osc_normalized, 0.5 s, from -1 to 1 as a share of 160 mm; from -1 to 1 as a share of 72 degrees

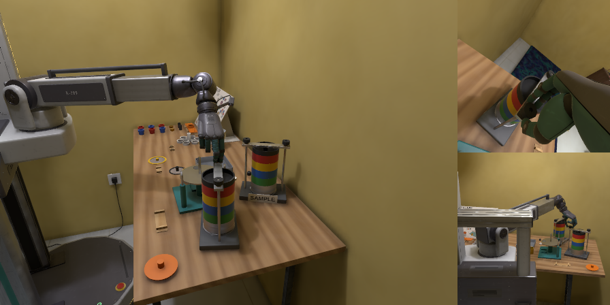R 543 -533 1018, 1 0 -100, -27 -96 -1, 28, tips 15 26 122, 24 70 123, 6 68 123, -8 31 77, -18 32 68. Base. Camera 204 -1240 1376, 43 80 -40, 88 -47 0

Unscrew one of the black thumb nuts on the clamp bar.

[0.004, 0.001, 0.003, 0.000, 0.000, -0.215, 0.82, 0.004, 0.028, -0.007, 0.000, -0.023, 0.000, -0.001, -0.016, 0.000, 0.000, -0.003, -0.008, 0.000, 0.000, 0.000, 0.000, 0.000, 0.000]
